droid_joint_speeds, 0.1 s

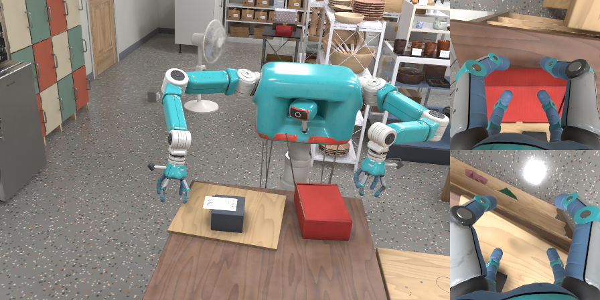R joints 76 80 -94 87 88 -55 -128, 516 -501 66, 22 -10 -97, -87 42 -24, 95, tips 0 -52 123, 54 0 123, 0 56 123, -57 0 123. L joints 74 48 -60 92 -94 94 106, 500 195 148, 0 -4 -100, 66 75 -3, 55, tips 0 34 123, 34 0 123, 0 -34 123, -34 0 123. Torso joints 412. Base. Camera 1861 -228 940, -89 -6 -45, -8 100 4

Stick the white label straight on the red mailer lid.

[-0.29, 0.48, 0.04, 0.88, -1.02, 1.15, -0.54, 0.35, 0.000, 0.012, 0.000, -0.038, 0.000, -0.002, 0.000, -0.029, 0.002, 0.034, 0.000, 0.004, 0.01, -0.01, 0.00, -0.01, 0.00, 0.00, 0.00, 0.56, 0.000, 0.000, 0.000, 0.000, 0.000, 0.000, 0.000, 0.000, 0.000, 0.000, 0.000, 0.000, 0.000, 0.000, 0.000, 0.00]
